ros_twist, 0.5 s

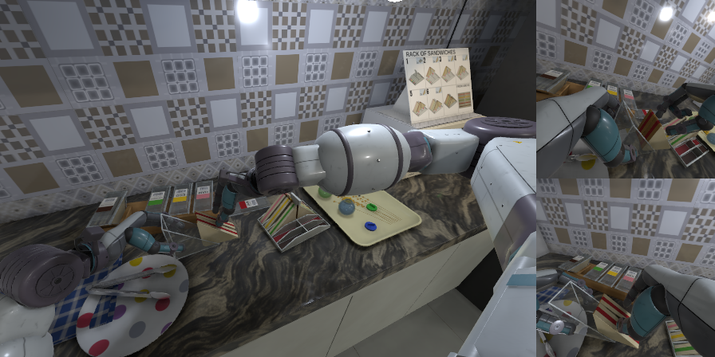R 609 -180 177, 12 44 -89, 97 -25 1, 14, tips 21 33 153, 23 82 155, 9 54 93. L 621 -65 148, -16 -77 -62, -98 20 0, 51, tips 22 -22 153, 30 -93 155, 5 -94 154. Base. Head -34 35. Camera 176 -50 595, 68 -46 -57, -56 -83 0

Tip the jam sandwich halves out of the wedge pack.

right_twist: {linear: {x: 0.015, y: 0.030, z: 0.001}, angular: {x: -0.01, y: -0.01, z: 0.00}}
right_gripper: {position: 0.020}
right_thumb: {thumb_x: 0.000, thumb_y: 0.000, thumb_z: 0.000}
right_index: {index_x: 0.000, index_y: 0.000, index_z: 0.000}
right_middle: {middle_x: 0.000, middle_y: 0.000, middle_z: 0.000}
left_twist: {linear: {x: 0.000, y: 0.000, z: 0.000}, angular: {x: 0.00, y: 0.00, z: 0.00}}
left_gripper: {position: 0.037}
left_thumb: {thumb_x: -0.003, thumb_y: 0.000, thumb_z: 0.000}
left_index: {index_x: 0.000, index_y: 0.000, index_z: 0.000}
left_middle: {middle_x: 0.000, middle_y: 0.000, middle_z: 0.000}
cmd_vel: {linear: {x: 0.000, y: 0.000}, angular: {z: 0.000}}
head: {pan: 0.00, tilt: 0.00}
